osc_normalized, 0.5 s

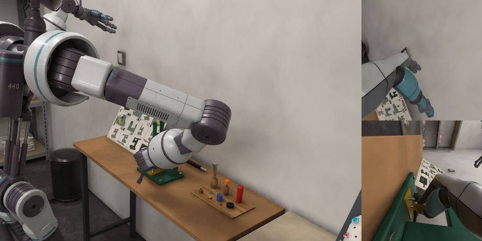R 547 -177 57, 85 -13 -51, 24 96 15, 0, tips 22 44 154, 25 66 155, 9 56 78. L 756 337 645, 48 -84 -27, -71 -55 44, 119, tips 21 14 152, 30 -130 154, 6 -130 154. Base. Camera -735 -1159 837, 78 53 -33, 57 -82 5

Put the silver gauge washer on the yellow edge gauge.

[-0.002, 0.002, 0.003, -0.001, -0.015, 0.001, 0.91, -0.002, -0.025, 0.001, -0.003, 0.029, -0.008, 0.000, -0.004, 0.068, 0.000, 0.000, 0.000, 0.000, 0.000, 0.000, -1.00, 0.000, 0.000, 0.000, 0.000, 0.000, 0.000, 0.000, 0.000, 0.000, 0.000, 0.000, 0.000]
